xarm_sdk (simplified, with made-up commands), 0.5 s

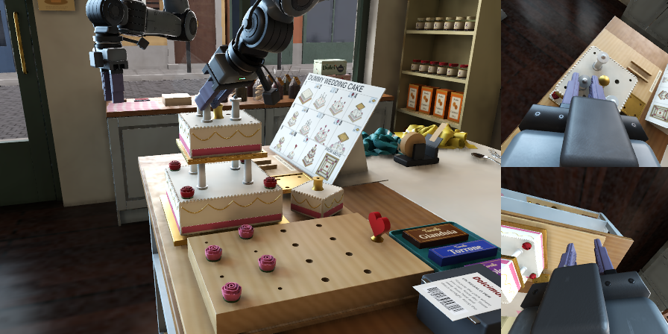R 250 -290 1007, 0 0 -100, -53 -85 0, 37. L 402 33 1038, -33 -67 -66, -89 45 0, 23. Base. Camera 1190 357 1182, -91 -27 -32, -29 96 0
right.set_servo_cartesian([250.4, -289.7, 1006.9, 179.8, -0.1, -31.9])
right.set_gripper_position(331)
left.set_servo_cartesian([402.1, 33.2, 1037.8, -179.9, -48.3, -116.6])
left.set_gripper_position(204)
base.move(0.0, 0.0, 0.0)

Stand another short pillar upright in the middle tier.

right.set_servo_cartesian([250.2, -289.7, 1006.9, 179.8, -0.1, -31.9])
left.set_servo_cartesian([401.2, 32.9, 1037.8, -179.9, -48.3, -116.6])
left.set_gripper_position(331)
base.move(-0.1, -0.2, 0.0)
